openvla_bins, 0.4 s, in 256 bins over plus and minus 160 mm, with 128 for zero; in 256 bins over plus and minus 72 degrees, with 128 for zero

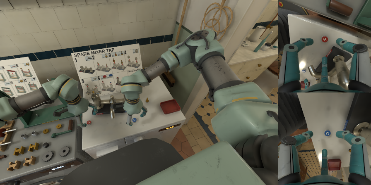R -28 129 628, 0 66 75, 34 -71 62, 70, tips 0 -44 147, 37 22 146, -37 21 147. L -284 132 628, 0 65 76, -90 -33 28, 70, tips 0 44 147, 37 -21 146, -37 -22 146. Base. Head -22 49. Camera 1483, 0 -66 -75

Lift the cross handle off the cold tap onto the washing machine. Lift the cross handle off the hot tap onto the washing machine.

106 72 94 128 181 190 128 128 128 128 128 128 128 128 128 128 155 75 94 128 135 136 129 128 128 128 128 128 128 128 128 128 128 128 128 128 128
